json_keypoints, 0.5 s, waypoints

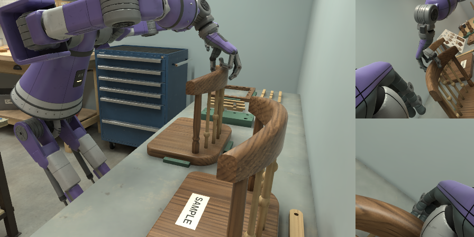R 594 60 272, -3 -1 -100, 100 0 -3, 42, tips 15 18 124, 23 75 126, 6 75 125, -10 40 66. L 468 361 337, 24 -36 -90, -50 75 -43, 21, tips 13 -19 125, 24 -51 125, 6 -57 126, -10 -36 62. Base. Camera 761 -858 448, -31 88 -35, 94 34 2
{"right": {"points": [596.9, 60.5, 392.1, 562.6, 59.9, 273.0, 624.6, 59.8, 271.3], "thumb": [15.5, 18.0, 124.2], "index": [23.3, 75.1, 125.6], "middle": [6.4, 74.9, 125.0], "ring": [-10.0, 40.1, 65.8]}, "left": {"points": [439.0, 404.2, 445.1, 458.0, 376.2, 328.2, 478.4, 345.9, 345.7], "thumb": [12.8, -18.8, 124.9], "index": [23.8, -51.3, 124.7], "middle": [5.9, -57.3, 125.8], "ring": [-9.6, -35.9, 61.9]}, "base": [0.0, 0.0, 0.000]}

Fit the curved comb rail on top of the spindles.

{"right": {"points": [573.0, 31.7, 463.1, 538.8, 31.1, 344.0, 601.0, 31.0, 342.3], "thumb": [15.6, 18.1, 124.2], "index": [23.3, 75.2, 125.5], "middle": [6.3, 75.0, 124.9], "ring": [-10.0, 40.0, 65.3]}, "left": {"points": [438.6, 403.9, 445.7, 457.6, 375.9, 328.8, 478.0, 345.6, 346.4], "thumb": [12.7, -18.6, 124.9], "index": [23.8, -51.7, 124.6], "ring": [-9.6, -36.9, 61.1]}, "base": [-0.3, 0.1, 0.000]}
